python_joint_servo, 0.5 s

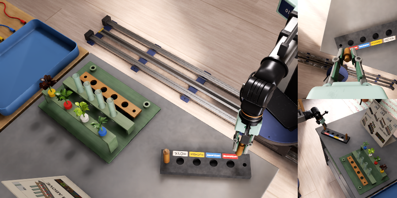R joints -22 89 61 83 6 -72 160, 665 266 128, 23 20 -95, 65 -76 0, 20. Torso joints 690. Base. Camera 1137 563 1164, -26 -50 -83, -85 53 -5
arm.servo_j([-0.376, 1.545, 0.061, 0.083, 0.101, -1.251, 2.792])
arm.gripper.move(0.020)
torso.move(0.690)
base.move(0.000, 0.000, 0.000)

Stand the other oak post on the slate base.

arm.servo_j([-0.420, 1.499, 0.063, 0.084, 0.116, -1.202, 2.764])
arm.gripper.move(0.000)
